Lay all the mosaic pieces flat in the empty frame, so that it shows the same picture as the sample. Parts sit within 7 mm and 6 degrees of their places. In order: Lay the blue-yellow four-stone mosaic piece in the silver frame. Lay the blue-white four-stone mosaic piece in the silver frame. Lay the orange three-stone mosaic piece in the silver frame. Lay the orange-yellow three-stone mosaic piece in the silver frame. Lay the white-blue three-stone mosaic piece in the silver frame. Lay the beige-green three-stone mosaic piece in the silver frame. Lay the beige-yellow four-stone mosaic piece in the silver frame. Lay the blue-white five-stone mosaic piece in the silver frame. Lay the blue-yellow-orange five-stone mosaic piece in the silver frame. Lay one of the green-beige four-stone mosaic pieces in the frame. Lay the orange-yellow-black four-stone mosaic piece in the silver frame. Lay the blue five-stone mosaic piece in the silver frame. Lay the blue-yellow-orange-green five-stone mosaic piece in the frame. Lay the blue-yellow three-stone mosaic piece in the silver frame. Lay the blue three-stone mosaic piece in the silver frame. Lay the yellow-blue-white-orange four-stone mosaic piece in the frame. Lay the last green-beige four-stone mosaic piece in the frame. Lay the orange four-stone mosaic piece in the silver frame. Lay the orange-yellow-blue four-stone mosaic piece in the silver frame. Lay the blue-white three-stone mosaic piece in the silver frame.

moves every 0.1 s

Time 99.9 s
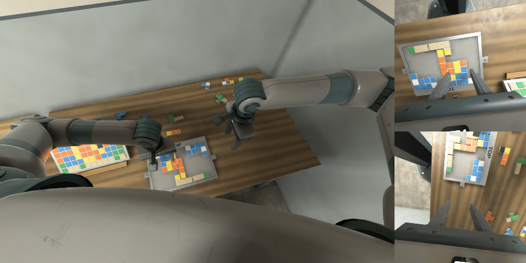C561 R533649321500600500473500596060e617572317 L464673307501600500404501472060e379610307 E509562

L500477499
L500488499
hold
hold
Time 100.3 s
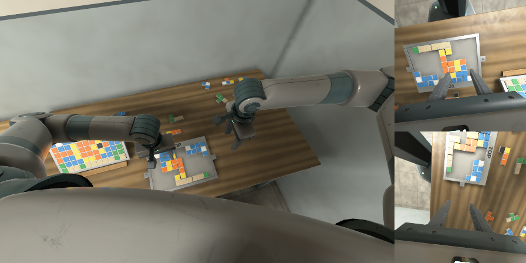C561 R533649321500600500473500596060e617572317 L464669307500600500404500472060e379608309 E509562

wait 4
L501500499
hold
hold
hold
B500500501
B501498507
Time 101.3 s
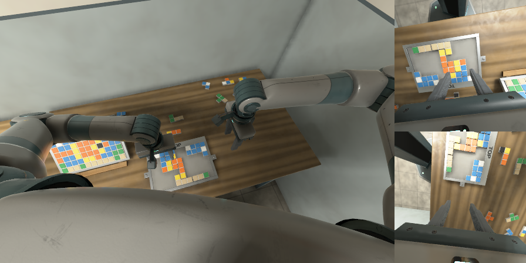C561 R533649321500600500473500596060e617572317 L464669307500600500404500472060e379608310 E509562

B502494520
B504490534
L501499500 B507487546
B509484557
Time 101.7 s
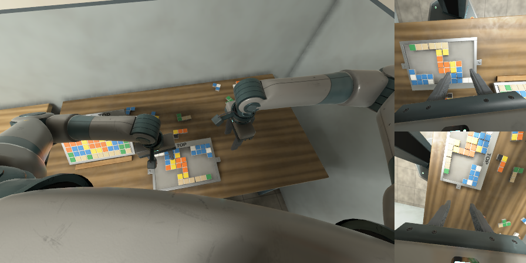C561 R533649321500600500473500596060e618572314 L464669308500600500404500472060e380608312 E509562

B509482565
B510480570
B511480573
B510480573
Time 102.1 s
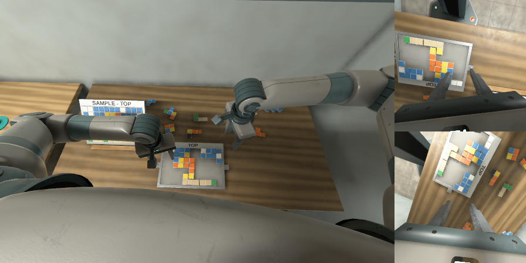C561 R532649321500600500473500596060e618572313 L464669307500600500404500472060e381608313 E509562

B509481568
B509483562
B508486553
B506489542
